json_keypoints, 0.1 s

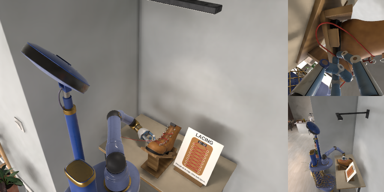R 488 52 906, -15 -97 -20, 9 -21 97, 13, tips 0 26 97, 9 5 147, -6 2 146. Base. Camera -517 -618 2174, 65 50 -57, 62 -79 2
{"arm": {"points": [506.7, 167.8, 929.8, 486.7, 55.1, 890.2, 489.6, 48.2, 922.3], "thumb": [0.0, 26.4, 97.5], "index": [9.0, 4.9, 147.4], "middle": [-6.4, 2.1, 145.6]}, "base": [0.0, 0.0, 0.000]}

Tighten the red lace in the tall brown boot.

{"arm": {"points": [506.8, 167.8, 929.8, 487.0, 54.7, 891.8, 489.5, 48.4, 920.8], "thumb": [0.0, 27.1, 97.8], "index": [5.4, 3.3, 145.8], "middle": [-5.5, 3.6, 145.5]}}
